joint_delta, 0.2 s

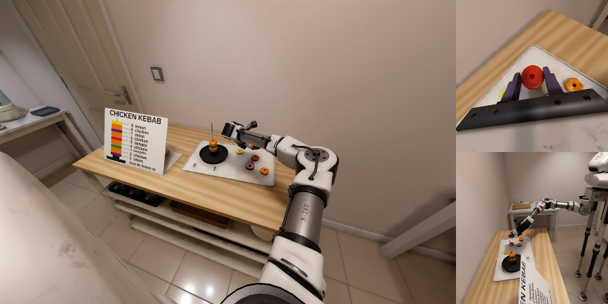R joints 7 99 -103 82 51 -87 -78, 895 251 124, 70 -30 -65, -39 -92 0, 44. Torso joints 625. Base. Camera 244 43 608, 67 39 -63, 50 -86 0

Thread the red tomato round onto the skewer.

R507529521553510533455496
